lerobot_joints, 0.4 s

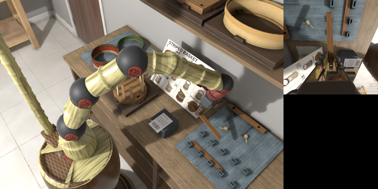R joints 36 26 20 77 15 66 49, 572 -314 185, 2 27 -96, -100 4 -1, 21. Torso joints 205. Base. Camera -149 -652 1223, 44 47 -77, 70 -71 -3
{"j1.pos": 36.2, "j2.pos": 25.8, "j3.pos": 19.9, "j4.pos": 77.0, "j5.pos": 15.0, "j6.pos": 66.3, "j7.pos": 49.1, "grip.pos": 16, "t1.pos": 205.1, "forward.pos": 0.0, "left.pos": 0.0, "turn_left.pos": 0.0}

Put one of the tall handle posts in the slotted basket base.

{"j1.pos": 39.1, "j2.pos": 19.3, "j3.pos": 22.3, "j4.pos": 86.4, "j5.pos": 32.6, "j6.pos": 78.9, "j7.pos": 40.7, "grip.pos": 0, "t1.pos": 205.1, "forward.pos": 0.0, "left.pos": 0.0, "turn_left.pos": 0.0}
